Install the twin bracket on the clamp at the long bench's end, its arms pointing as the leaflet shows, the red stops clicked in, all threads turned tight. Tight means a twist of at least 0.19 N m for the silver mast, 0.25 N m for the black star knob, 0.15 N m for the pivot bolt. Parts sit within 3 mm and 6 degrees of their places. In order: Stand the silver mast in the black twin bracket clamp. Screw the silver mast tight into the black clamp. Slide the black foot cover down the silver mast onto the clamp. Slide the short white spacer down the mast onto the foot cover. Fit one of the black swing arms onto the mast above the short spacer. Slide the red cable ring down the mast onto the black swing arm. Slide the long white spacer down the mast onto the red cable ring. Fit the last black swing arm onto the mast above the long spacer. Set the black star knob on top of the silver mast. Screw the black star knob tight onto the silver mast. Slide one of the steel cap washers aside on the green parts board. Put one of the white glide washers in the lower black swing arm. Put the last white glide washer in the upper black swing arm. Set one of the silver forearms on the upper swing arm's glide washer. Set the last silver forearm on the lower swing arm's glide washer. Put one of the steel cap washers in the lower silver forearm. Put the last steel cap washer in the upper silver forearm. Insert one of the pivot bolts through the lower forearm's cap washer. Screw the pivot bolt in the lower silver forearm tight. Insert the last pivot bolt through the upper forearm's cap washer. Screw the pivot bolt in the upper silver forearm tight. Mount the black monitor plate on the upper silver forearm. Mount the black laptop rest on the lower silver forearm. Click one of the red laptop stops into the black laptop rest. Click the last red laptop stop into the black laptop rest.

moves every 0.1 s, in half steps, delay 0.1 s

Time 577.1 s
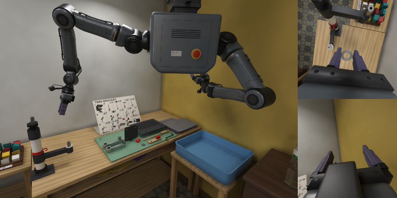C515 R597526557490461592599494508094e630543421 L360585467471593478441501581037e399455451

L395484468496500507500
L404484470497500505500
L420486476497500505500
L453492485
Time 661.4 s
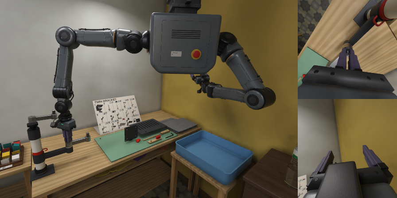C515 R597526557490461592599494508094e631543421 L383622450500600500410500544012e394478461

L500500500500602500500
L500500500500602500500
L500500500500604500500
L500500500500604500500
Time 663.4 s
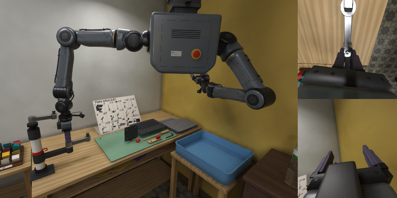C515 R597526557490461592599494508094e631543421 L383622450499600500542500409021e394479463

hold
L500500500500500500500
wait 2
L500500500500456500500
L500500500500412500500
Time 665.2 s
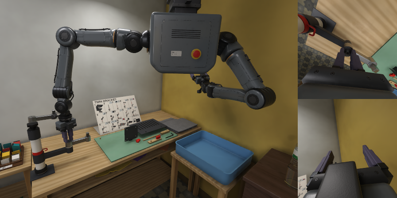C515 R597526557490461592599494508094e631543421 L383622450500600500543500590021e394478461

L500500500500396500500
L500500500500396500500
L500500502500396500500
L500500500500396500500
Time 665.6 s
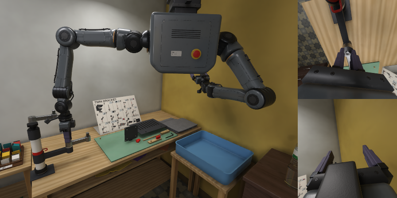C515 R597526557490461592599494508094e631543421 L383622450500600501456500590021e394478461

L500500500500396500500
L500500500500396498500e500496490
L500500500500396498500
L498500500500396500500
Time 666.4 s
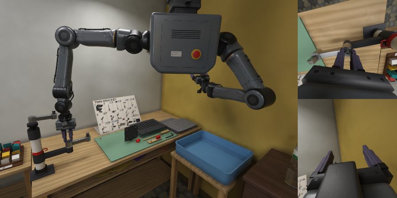C515 R597526557490461592599494508094e631543421 L383622450500600501407500464021e394478459

L500500500500396500500
L500500502500402500500
L500500500500440500500
L500500498500484500500
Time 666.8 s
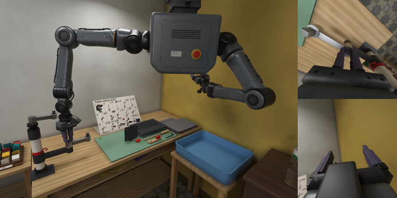C515 R597526557490461592599494508094e631543421 L383622450499600500463500407020e394478459

L502500500500526498500
L502500500500556498500
L500500500500568500500
L500500500500568502500
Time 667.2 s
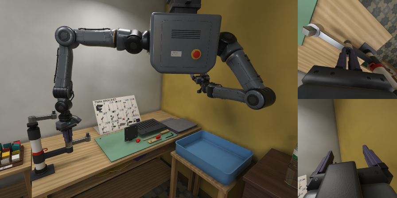C515 R597526557490461592599494508094e631543421 L383622450500600500442500418012e394478459

L500500500500562500500
L500500500500556500500
L498500500500552500500
L500500500500552500500
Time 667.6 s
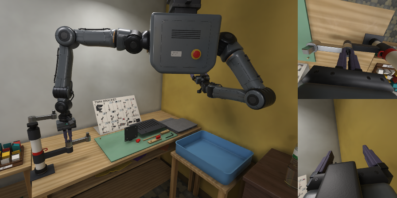C515 R597526557490461592599494508094e631543421 L383622450500600500415500448012e394478460

L500500500500552500500
L500502500500552500500
L500502500500554500500
L500502500500554500500
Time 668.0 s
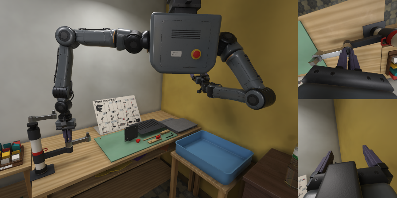C515 R597526557490461592599494508094e631543421 L383622450500600500401500489011e394478460

L500502500500552500500
L500502500500552500500
L500502502500554500500
L500502502500554500500
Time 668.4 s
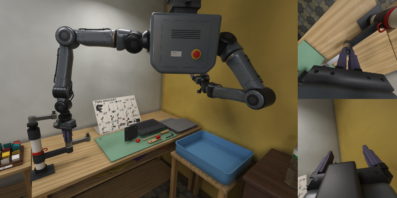C515 R597527557490461592599494508094e631543421 L383622450500600500404500528012e394478461

L500502502500552500500
L500502502500552500500
L500502502500552500500
L500502500502548500500
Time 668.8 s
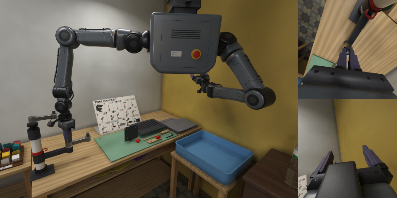C515 R597527557490461592599494508094e631543421 L383622450500600500420500559011e394478461

L500502500502528500500
L500502500500510500500
hold
hold
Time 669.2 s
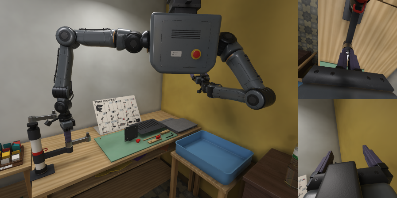C515 R597527557490461592599494508094e631543421 L383622450500600500436500576010e394478461

L500502502500516500500
L500502500500532500500
Re500498500 L500502500500538500500e501500494
L500502500500538500500
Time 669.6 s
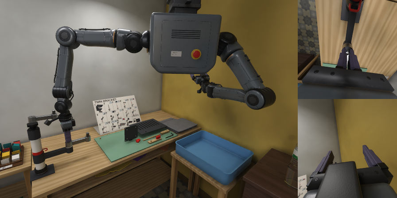C515 R597526557490461592599494508094e631543421 L383622450501600500448500585011e394478461

L500502500500524500500
hold
hold
L500502500500502500515
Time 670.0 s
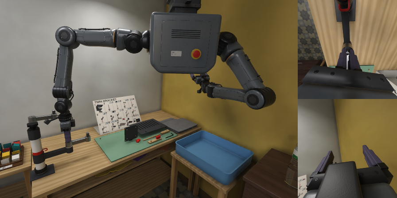C515 R597527557490461592599494508094e631543421 L383622450501600500460500592011e394478460

hold
hold
hold
hold
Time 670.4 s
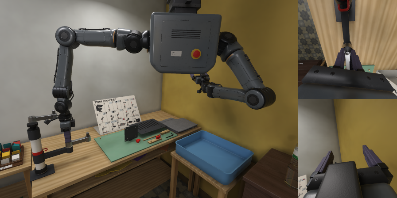C515 R597527557490461592599494508094e631543421 L383622450501600500461500592026e394478461

hold
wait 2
L504476501
L513454503
L543458506
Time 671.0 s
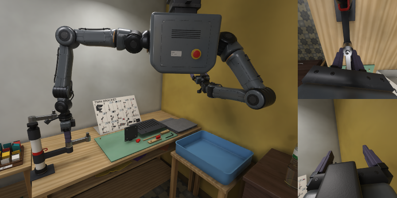C515 R597526557490461592599494508094e631543421 L383620450501600500461500592026e394476460

L579476510500498500507
L600488514
L607494515500500500500
L608496519
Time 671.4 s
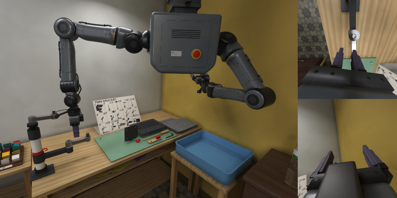C515 R597526557490461592599494508094e631543421 L398614452500600500460500592026e395468458

L609500525
L607504531
L602506539500502500500
L600510546500508500500
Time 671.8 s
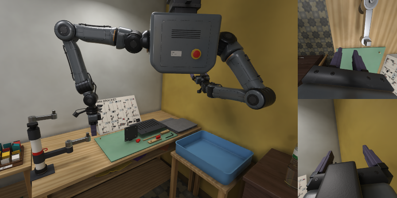C515 R597526557490461592599494508094e631543421 L422614457500600500460500592033e395472459

L599512550500516500500
L595514553500524500500
L592516558500530500500
L591518560500534500500
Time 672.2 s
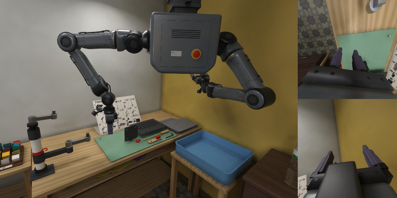C515 R597526557490461592599494508094e631543421 L446617469500600500474500596033e394490466

L591520562500534498500
L589520561500534500500e527590568
L588520563500534500500e538590581
L588520565500534500500
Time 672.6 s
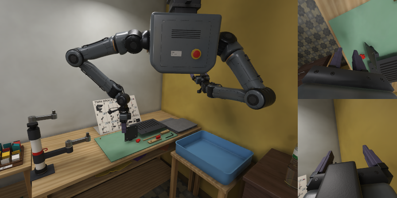C515 R597527557490461592599494508094e630543421 L464620481500600500496500600033e398504476

L588520563500534500500
L588522563500534500500
L584524566498534500500
L582524566498534500500e584558582
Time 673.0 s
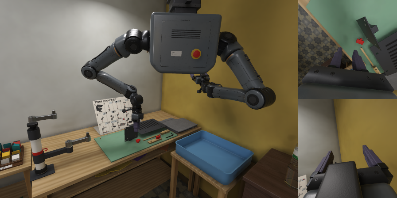C515 R597526557490461592599494508094e630543421 L486626497501600501526499597033e416527498

L581526569500534500500e585546578
L577530570500534502500e585536568
L573532573500534500500
L571534577500534500500
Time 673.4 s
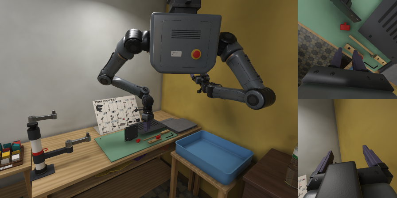C515 R597526557490461592599494508094e630543421 L501631510500600500547500588033e430534510

L563538581500534500500
L561540582500534500500
L557540581500534500500
L551536572502530500500
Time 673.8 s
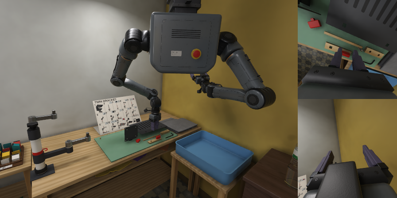C515 R597526557490461592599494508094e630543421 L516639527500600500568500573033e448537521

L541528558502524500500
L522516532
L507504511500504500500
hold
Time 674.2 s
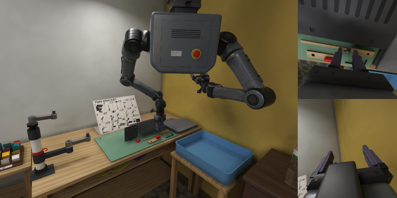C515 R597526557490461592599494508094e630543421 L525645540500600500580500560033e462538526

hold
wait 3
L500500500500500500466
hold
hold
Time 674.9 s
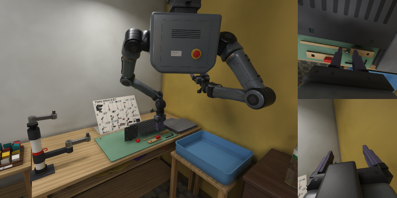C515 R597526557490461592599494508094e631543421 L525645540500600500581500559033e462538526

hold
hold
hold
hold
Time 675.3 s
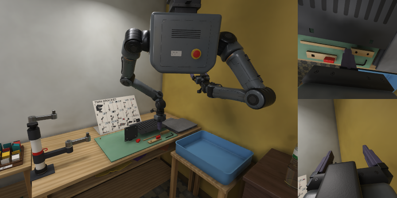C515 R597526557490461592599494508094e631543421 L525645540500600500581500559000e462538526

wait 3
L499518502
L497534505
L499536502
L498530500
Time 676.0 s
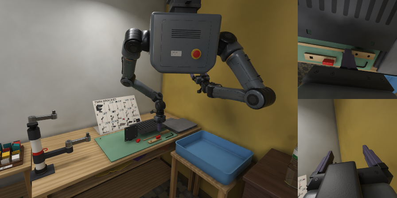C515 R597526557490461592599494508094e631543421 L525649540500600500580500559000e463539526

L500524500
L500516500
L500508500
hold
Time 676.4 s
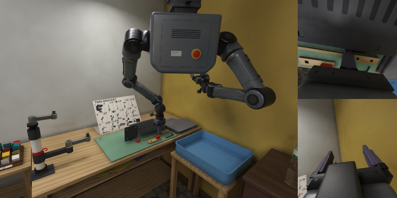C515 R597526557490461592599494508094e631543421 L525655540500600500581500559000e466541524

hold
hold
L501500498
L503500495
L506500490
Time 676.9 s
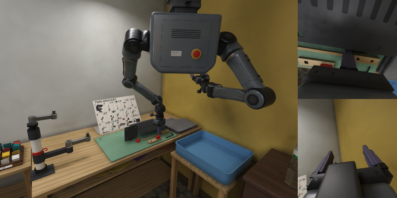C515 R597526557490461592599494508094e631543421 L525655540500600500580500559000e466541524

L508500490
L508500490
L506500490
L506500490
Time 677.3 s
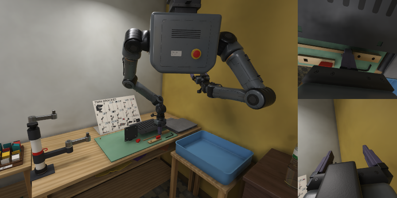C515 R597526557490461592599494508094e631543421 L526655538500600500581500559000e466541524

L506500490
L505500488
L506500490
L506500490
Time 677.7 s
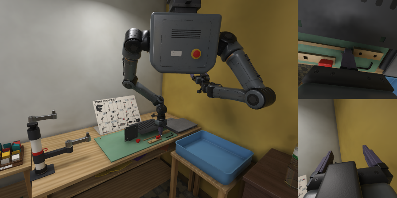C515 R597526557490461592599494508094e631543421 L527655536500600500580500559000e466542523

L506500492
L503500495
L501500498
hold
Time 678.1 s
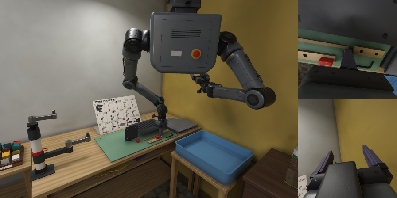C515 R597526557490461592599494508094e631543421 L528655534500600500581500559000e467543523

hold
L500500500
L498492500
L499482502500500500530
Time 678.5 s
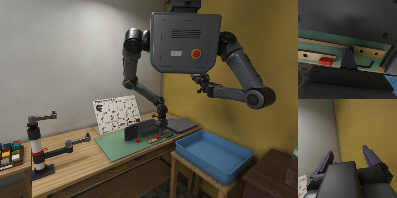C515 R597526557490461592599494508094e631543421 L528655534500600500581500559000e467543523

L499474502e486488512
L501470498e486488512
L506470490e489492507
L511474487500498500500
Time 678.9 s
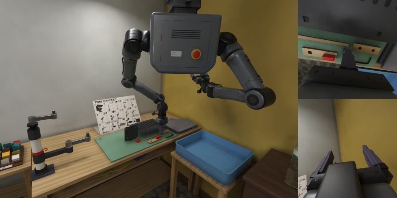C515 R597526557490461592599494508094e631543421 L528649534500600500581500559000e464541524

L511484487
L509492487500500500500
L506496492
L503498497
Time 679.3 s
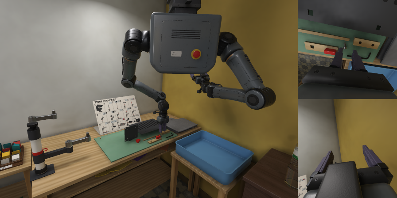C515 R597526557490461592599494508094e631543421 L531645531500600500580500560030e464541525

hold
hold
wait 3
L496510499500488500493
L493518496500474500500
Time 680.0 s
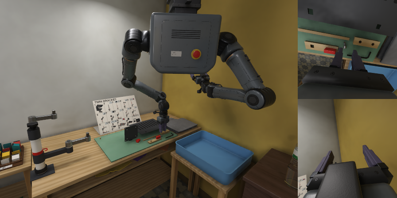C515 R597526557490461592599494508094e631543421 L531646531500600500580500561030e464541525

L492522494500468500500
L495524495500470500500
L495530497500480500500
L497536497500490500500
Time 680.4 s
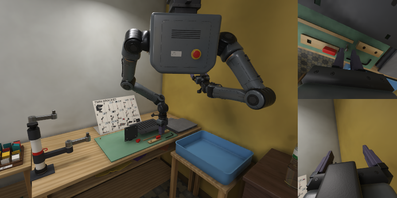C515 R597526557490461592599494508094e631543421 L529652530500600500564500577023e464544520

L500532498
L502522500
L500510502
hold
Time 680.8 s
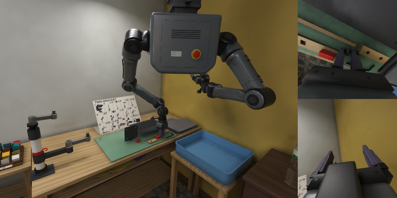C515 R597526557490461592599494508094e631543421 L529657530500600500562500578023e466546519

hold
L500500500500498500496
hold
hold
hold
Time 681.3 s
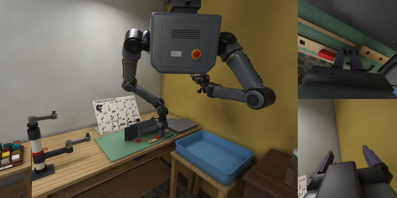C515 R597526557490461592599494508094e631543421 L529657530500600500562500579023e466546519

L498500500500500500496
L498500500500500500496
L500500500500500500496
L502500500500500500496
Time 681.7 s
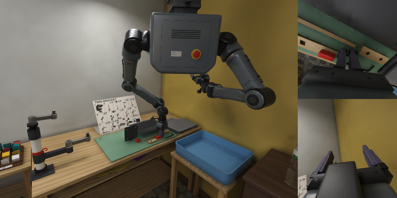C515 R597526557490461592599494508094e631543421 L529657530500600500562500579013e466546519

L500500500500500500497
hold
L500500500500500500497
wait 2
L496472499500504500500
L485444499500508500500
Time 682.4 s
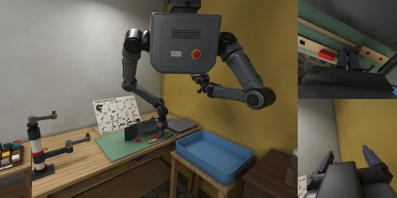C515 R597526557490461592599494508094e631543421 L529656529500600500562500578012e466546519

L461430499500518500500
L436428493500530500500
L420436483500536500500e412450511
L412452470500536500500e411450499
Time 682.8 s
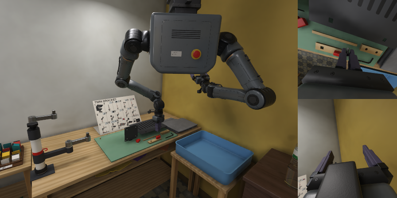C515 R597526557490461591599494508094e631543421 L517640528500600501577499564012e449537522

L409472455498536500500
L408490444498536500500
L411504438500534500500
L414512437500534500500
